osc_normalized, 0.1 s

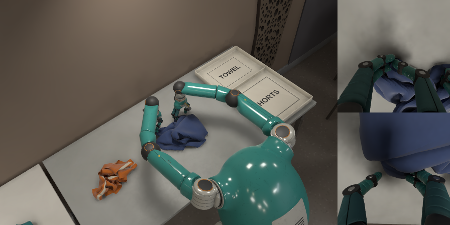R 655 -54 833, 0 0 -100, -16 99 0, 52, tips 0 -35 145, 12 34 146, -12 34 146. L 653 125 838, 0 -1 -100, 21 -98 1, 0, tips 0 4 142, 12 -6 145, -12 -7 144. Base. Camera -383 630 2367, 55 -32 -77, -57 -82 -7

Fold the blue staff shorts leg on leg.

[0.000, 0.000, -0.009, 0.000, 0.000, 0.000, 0.17, 0.000, 0.000, 0.000, 0.000, 0.000, 0.000, 0.000, 0.000, 0.000, 0.000, 0.000, 0.000, 0.000, 0.000, 0.000, 1.00, 0.000, 0.000, 0.000, 0.000, 0.000, 0.000, 0.000, 0.000, 0.000, 0.000, 0.000, 0.000]
